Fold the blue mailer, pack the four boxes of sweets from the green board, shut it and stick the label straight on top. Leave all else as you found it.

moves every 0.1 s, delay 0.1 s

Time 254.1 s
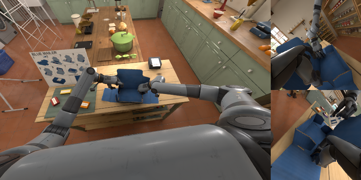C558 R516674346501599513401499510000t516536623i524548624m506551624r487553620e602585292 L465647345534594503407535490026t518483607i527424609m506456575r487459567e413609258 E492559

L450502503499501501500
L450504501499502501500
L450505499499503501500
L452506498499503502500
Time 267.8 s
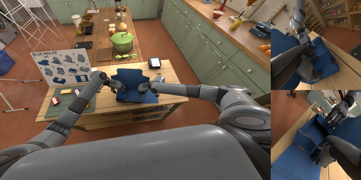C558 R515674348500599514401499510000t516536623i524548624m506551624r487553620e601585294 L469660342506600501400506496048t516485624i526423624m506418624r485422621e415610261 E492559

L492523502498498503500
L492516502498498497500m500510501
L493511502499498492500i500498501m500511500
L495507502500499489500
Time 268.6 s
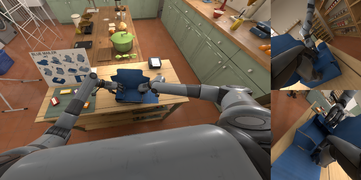C558 R516673346501599513401499510000t516536623i524548624m506551624r487553620e603584292 L468659341541591503409541495044t516486624i526421625m506429625r485422621e417612256 E492559

L498501502500499488500t501499500m500500499
Lm500498500
Lm500496500
Lt501498500m500495500
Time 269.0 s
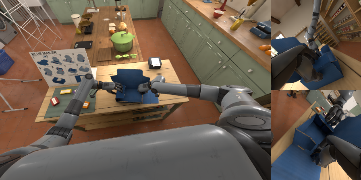C558 R516673346501599513401499510000t516536623i524548624m506551624r487553620e602584292 L468659341548588503413548495045t517486624i526421625m506427624r485422621e418612256 E492559

Lm500495500
Lm500496500
hold
Lm500498501
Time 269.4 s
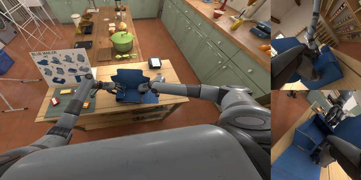C558 R516674346501599513401499510000t516536623i524548624m506551624r487553620e602584292 L468659341548588503413548495046t517485624i526421625m506422624r485422621e418612256 E492559

hold
L501501501
L502502501
L504503502499501502500t500499500
L505504502499501508500
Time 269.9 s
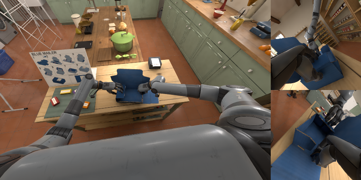C558 R516674346501599513401499510000t516536623i524548624m506551624r487553620e602584292 L469659341547588502412547495047t517485624i526421625m506421625r485422621e418612256 E492559

L505505502499500514500t500499499m500500499
L505507502499500517500
L505508502499500517500
L503510502499500517500t500499500
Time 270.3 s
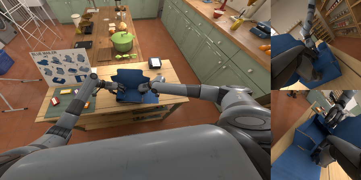C558 R516674346501599513401499510000t516536623i524548624m506551624r487553620e602585292 L470661341529596502404529495047t517485623i526421625m506421624r485422621e417611257 E492559

L501511502499500517500m500501501
L500510502499500511500
Lt499499500
hold
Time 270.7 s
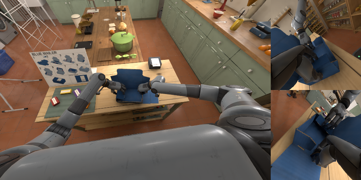C558 R516674347501599513401499510000t516536623i524548624m506551624r487553620e602585293 L470662341512599502401512495047t517485623i526421625m506421623r485422621e416611259 E492559

Lm500500503
Lt500499501
R503508500 L497506501498500495500
R503505500 L497501501498499489500
R503502500 L498500501499499491500m500500503
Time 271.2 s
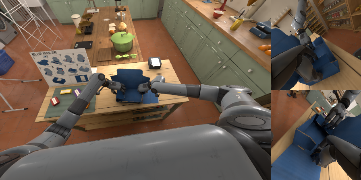C558 R516673346501599513401500510000t516536623i524548624m506551624r487553620e603584292 L470662340521598502402521495047t516485624i526421625m506421625r485422621e416611257 E492559

R503499500 L499500501499500496500
R502499500
L501501500500500501500m500502499
R500500500 L501504500500500505500t500500499
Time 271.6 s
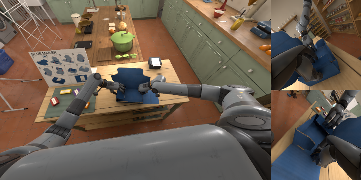C558 R516673345501599512401500510000t516536623i524548624m506551624r487553620e603584291 L470662340524597501403524495047t516485624i526421625m506421627r485422621e416611256 E492559

L501507500499500509500m500502498
L501509500499500511500
L500511500499500510500
L498511500499500507500
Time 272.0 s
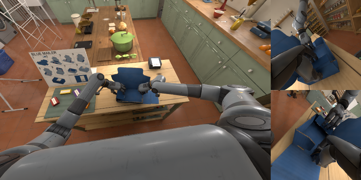C558 R516673346501599512401500510000t516536623i524548624m506551624r487554620e603584292 L470663341512599501401512495047t516485623i526421625m506421623r485422621e416611258 E492559

hold
Lt501500501
L496510499498499502500
Lm500501503
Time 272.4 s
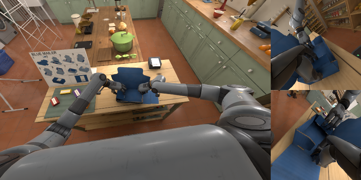C558 R516673346501599512401500510000t516536623i524548624m506551624r487554620e603584292 L470663341511599502401511495048t517485624i526421625m506421623r485422621e416611258 E492559

L496510500
L495511500498500504500
L495512501498501506500
L494513501497500508500m500502503
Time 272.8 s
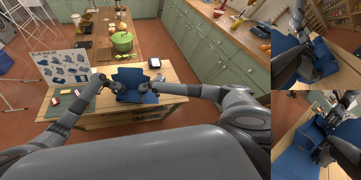C558 R516673346501599512401500510000t516536623i524548624m506551624r487554620e603584292 L470663341508600502400508496048t517485624i526421625m506421623r485422621e416610259 E492559

L493514501497499508500
hold
hold
R499503501 L494505500498499502500m500503504
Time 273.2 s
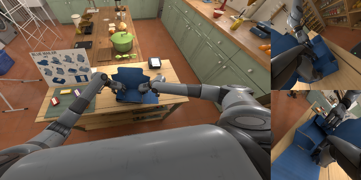C558 R516673346501599512401500510000t516537623i524548624m506551624r487554620e602584292 L469663341505600502400505496048t517485624i526421625m506420624r485422621e415610260 E492559

R500504501 L496496499498499501500
R500505501 L499495498498498507500m500505502
R501504501 L502495495499497515500
L503496494501494517500m500504499
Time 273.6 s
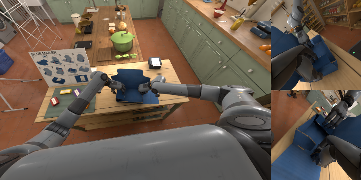C558 R516673345501599512401500510000t516536623i524549624m506551624r487553620e603584291 L469660339496600501400496494048t517485624i526421625m506421628r485422621e415609259 E492559

L503497494502491515500
R501504501 L502498495502488512500m500503498
L501499495502486510500m500503498
L502500495502485509500m500502498
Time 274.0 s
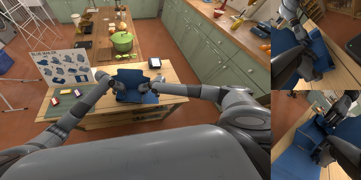C558 R516673345501599512401500510000t516536623i524548624m506551624r487553620e603584291 L470659337477597502405478476046t517485624i526421625m506423626r485422621e415611256 E492559

L502500494502484508500t499500499m500501498
L502500492504484506500
L502500489506484505500m500500499
L502501487507485504500m500499500
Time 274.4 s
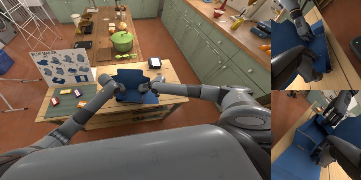C558 R516673345501599512401500510000t516536623i524548624m506551624r487553620e603584291 L470658333468595501416472453046t517485623i526421625m506424624r485422621e417614250 E492559

L502502488507484503500m500498501
L502502489508485501500i500501500m500498501
L502502489509486500500
L501504489510486498500
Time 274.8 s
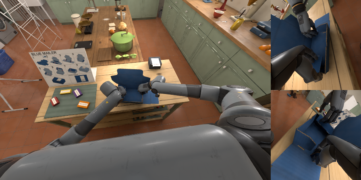C558 R516673345501599512401500510000t516536623i524548624m506551624r487553620e603584291 L471658328466594506432480429047t516485623i526421625m506422625r485422621e419617239 E492559

L501505491511487497500
L500505494513491495500
L499506496515496492500
L498507498516498491500
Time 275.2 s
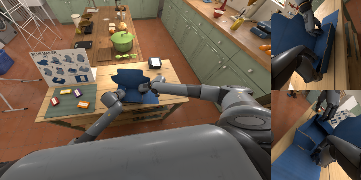C558 R516673345501599512401500510000t516536623i524548624m506551624r487553620e603584291 L471660326474594521440502420047t516485623i526422625m506422625r485422621e420618225 E492559

L498506499515499492500
L499506503511500495500
L500505507506500499500
L500504509503500501500
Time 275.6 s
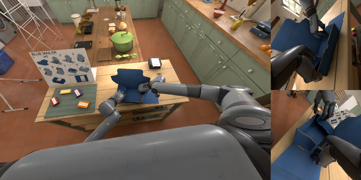C558 R516673346501599512401500510000t516536623i524549624m506551624r487553620e603584291 L471661327479592534442516420047t516485623i526422625m506422624r485422621e421617216 E492559

L500504510502500503500
L502505508500499508500
L503507504498498513500t501499501
L503507502498498515500t501498501i500499500
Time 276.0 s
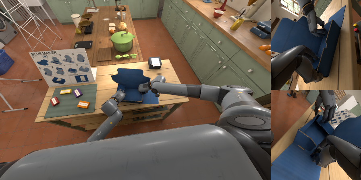C558 R516673346501599512401500510000t516536623i524549624m506551624r487552620e603584291 L472663330469589534441510420048t516486623i526422625m506422624r485422621e426619219 E492559

L502508502498498516500
L501508502498497517500
L500507501499497516500m500499501
L500505501500498510500
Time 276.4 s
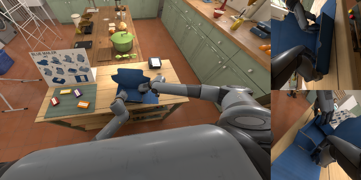C558 R516673346501599512401500510000t516536623i524549624m506551624r487552620e603584291 L471665330447579531444495417046t517485624i526421625m506422624r485422621e432621224 E492559

L499503501
L499502501499500500500m500498501
Lt500500499
hold
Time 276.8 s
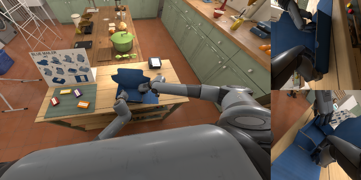C558 R516673346501599512401500510000t516536623i524549624m506551624r487552620e603584291 L472665330445577531445494417046t517484624i526421625m506422625r485422621e433621224 E492559

Lm500498500
L498501502
L496501505499499502500
L495502506499499504500
L495504505498501507500
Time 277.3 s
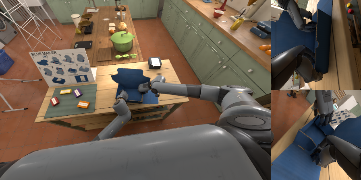C558 R516673346501599513401500510000t516537623i524549624m506551624r487552620e603584291 L471665331443577530445492417047t517485623i526421625m506420624r485422621e433621226 E492559

Ri498476487r500498499 L494504502497505506500m500501501
L493504500496509500500
L492503499494513494500
L492502500493514491500m500501500
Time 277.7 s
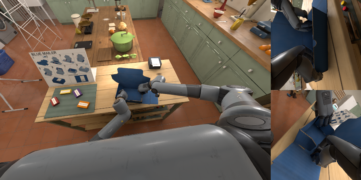C558 R516673346501599512401500510000t516537623i524549624m506551624r487553620e602584291 L469666331446577534435487425047t517485623i526421625m506420625r485421621e427620226 E492559

L492502501492513490500
L493502503491512490500m500501499
L493501504490512490500
L494501506489511491500
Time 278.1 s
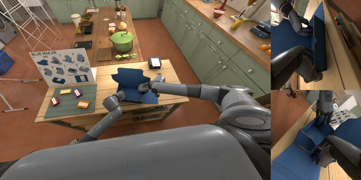C558 R516673346501599512401500510000t516537623i524549624m506551624r487553620e602584291 L467666331464587533419489442046t517485623i526421625m506422624r484420621e415616230 E492559

L494501507489511492500
L495502509488511492500
L496502511487512493500r500502500
L496502512487512494500
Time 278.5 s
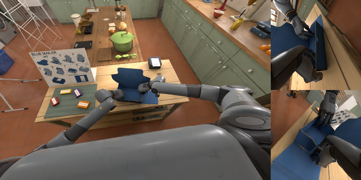C558 R516673346501599512401500510000t516537623i524549624m506551624r487553620e603584291 L467667334478594525410490457046t517485623i526421625m506422624r484420621e405609242 E492559

L495502512488513495500r500503500
L495503512489514496500
L496503512490514496500
L497504513490514495500
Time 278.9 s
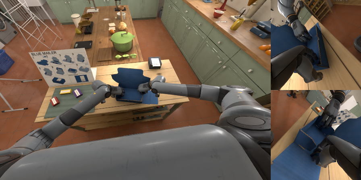C558 R516673346501599512401500510000t516537623i524549624m506551624r487553620e603584291 L465668338489599511402491481046t517485623i526421625m506422624r485421621e403603256 E492559

L498504513491515494500r500503500
L498504513492515494500
L499503511493512494500
L500502507496506496500
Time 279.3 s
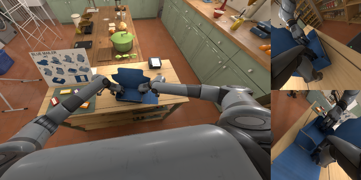C558 R516673346501599512401500510000t516537623i524549624m506551624r487553620e603584291 L465670342499600501400499503047t517485623i526421625m506421624r485422621e407600268 E492559

L500501503
hold
hold
L500502504500501500500t499496500i500505500r500501500
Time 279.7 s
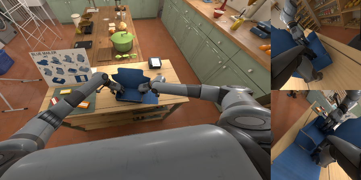C558 R516673346501599512401500510000t516537623i524549624m506551624r487553620e603584291 L465670343500600500400500504047t517485623i526421625m506421624r485422621e408600269 E492559

L500503507500503500500
L500504505t500496500i500502500
L499505502t500497500i500499500
L499505501t500497500
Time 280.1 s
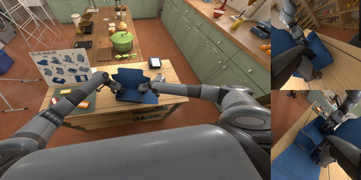C558 R516673346501599512401500510000t516537623i524549624m506551624r487553620e603584291 L465671344500600500400500507042t517481623i526423625m506421624r485423621e410599271 E492559

L499505501t500497500
L499504500t500497500
L499504500t500497500
hold
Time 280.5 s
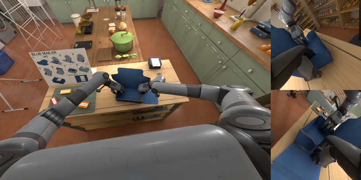C558 R516673346501599512401500510000t516537623i524549624m506551624r487553620e603584291 L465672345500600500400500507039t517477623i526422625m506421624r485422621e410600271 E492559

L498503501499500499500t500498500
L497503501499500498500t500498500
L497502501500500498500t500498500
L498502500500500498500t500498500
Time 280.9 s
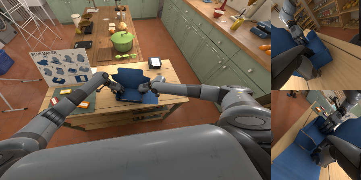C558 R516673346501599512401500510000t516537623i524549624m506551624r487553620e603584291 L465672345503600500400503507036t517474623i526422625m506421624r485422621e410600271 E492559

L497502500499500498500r500501500
L497502501499500498500t500498500
L497502501500500498500r500501500
Ri498476486r500498500 L497502501500500498500m500500501r500501500
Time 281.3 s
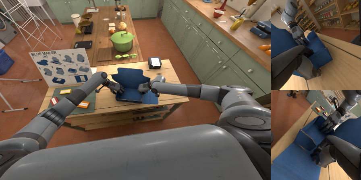C558 R516673346501599512401500510000t516537623i524549624m506551624r487553620e603584291 L464673345506600499400506508035t517472623i526422625m506421624r485421621e410600271 E492559

L497501501499499498500t500498500m500500501
L497501501499499497500i500501500m500501500r500501500
L497501501500500496500m500501499r500501500
L498501501500500496500r500501500
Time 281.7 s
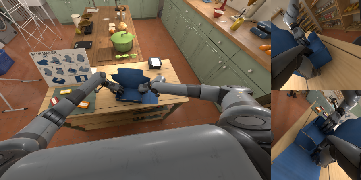C558 R516673346501599512401500510000t516537623i524549624m506551624r487553620e603584291 L464673345511599499401511508034t517470623i526421625m506420625r484420621e411600271 E492559

L498501501500500496500i500501500r500501500
Lm500501500
Li500501500m500501500r500501500
Li500501500m500501500
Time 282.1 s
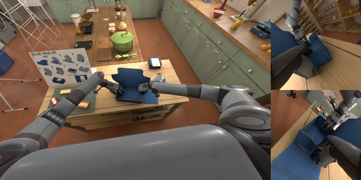C558 R516673346501599512401500510000t516537623i524549624m506551624r487553620e603584291 L464673345515599499401515508034t517470623i527420625m506419625r484419622e411601271 E492559

hold
Lt500499499i500504499m500502499r500501499
Lt501486496i499511499m500506499r500503499
L499500501499499499500t503473489i499519496m500510498r500505499
L498500501499499498500t504468484i498523494m500512497r500506499
Rt506537480i498475486r500497499 L498499501500500498500t504476487r500506500
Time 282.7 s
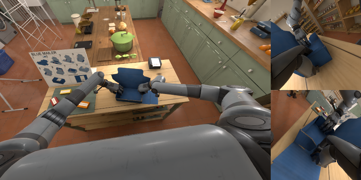C558 R516673346501599512401500510000t516537623i524549624m506551624r487552620e603584291 L463673345516599498402516507014t518456619i526427624m506425624r485423620e411601270 E492559

Lt504477488i498521494m500511497r500506500
Lt504479489i498521494
Lt504478489i498521494m500511498r500506499
Lt504477488i498521494r500506499
hold
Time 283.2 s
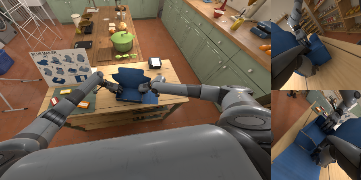C558 R516673346501599512401500510000t516537623i524549624m506551624r487552620e603584291 L464673345517599499402517507010t517455619i526429624m506428624r485426621e411601270 E492559

L501500500
L501499499
L501498499
hold
hold
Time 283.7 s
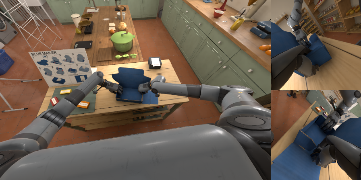C558 R516673346501599512401500510000t516536623i524549624m506551624r487552620e603584291 L464672344517599499402517507010t517456619i526430624m506428624r485427621e411601270 E492559

L500500501500500497500
L500500501500500494500
hold
hold
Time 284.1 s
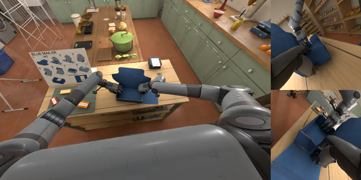C558 R516673346501599512401500510000t516536623i524549624m506551624r487552620e603584291 L464672344521598499403522507010t517455619i526429624m506428624r485427621e412601270 E492559

hold
R501502500 L502500500500500504500
R500500500 L503500500500500508500
L503499500500500510500
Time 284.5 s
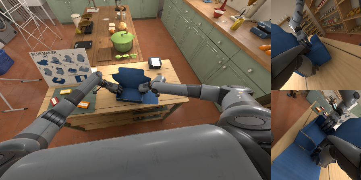C559 R516673345501599512401500510000t516537623i524549624m506551624r487552620e603584291 L464673344516599499402516508010t517455619i526430624m506428624r485427621e411601270 E492559

L503499500501500509500
L502500500501500506500
L501500500
Lt505474486i498521493m500511496r500505499
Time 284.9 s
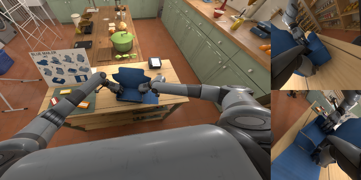C558 R516673345501599512401500511000t516537623i524549624m506550624r487552620e603584291 L464672344507600499401507508010t517456620i526430624m506429624r485428621e410600270 E492559

hold
L500500500500500499500
L499500500499500494500
L499500501499500490500
